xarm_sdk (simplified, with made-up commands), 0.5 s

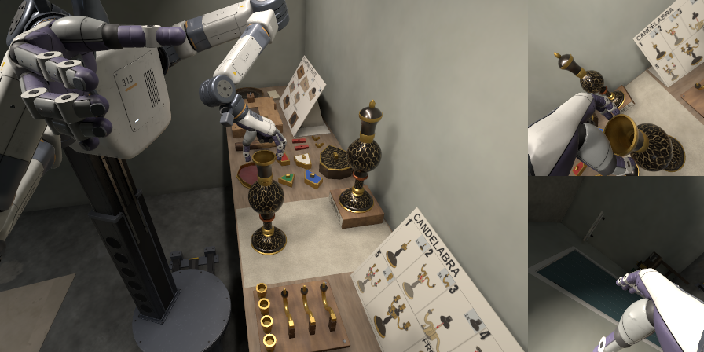R 492 -452 802, 100 -1 2, -1 -100 0, 96, tips 15 -12 123, 21 106 124, 4 106 125, -13 107 122, -28 104 102. L 426 55 357, 0 0 -100, -92 -38 0, 71, tips 15 -4 124, 24 -90 126, 6 -90 125, -10 -40 66, -21 -39 60. Base. Camera 665 -672 884, -25 75 -62, 96 28 -5
right.set_servo_cartesian([492.2, -451.5, 802.0, -10.6, -88.7, -169.9])
right.set_gripper_position(850)
right.move_thumb(14.9, -12.0, 123.1)
right.move_index(21.1, 105.7, 124.2)
right.move_middle(3.9, 106.3, 125.3)
right.move_ring(-12.6, 106.7, 121.6)
right.move_little(-28.1, 104.4, 102.2)
left.set_servo_cartesian([426.3, 55.1, 356.7, 179.9, 0.0, -67.4])
left.set_gripper_position(629)
left.move_thumb(15.3, -3.5, 124.3)
left.move_index(24.1, -89.5, 125.7)
left.move_middle(6.3, -89.6, 125.3)
left.move_ring(-9.7, -40.2, 65.8)
left.move_little(-21.4, -38.8, 59.6)
base.move(0.0, 0.0, 0.0)

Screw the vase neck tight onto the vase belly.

right.set_servo_cartesian([492.1, -451.8, 801.9, -12.2, -88.7, -168.3])
left.set_servo_cartesian([426.2, 54.8, 356.6, 179.9, 0.0, -69.7])
left.set_gripper_position(423)
left.move_thumb(15.4, -11.6, 124.3)
left.move_index(24.1, -83.4, 125.7)
left.move_middle(6.3, -84.9, 125.4)
left.move_ring(-9.7, -40.1, 65.8)
left.move_little(-21.2, -38.8, 59.7)
base.move(0.0, 0.1, 0.0)
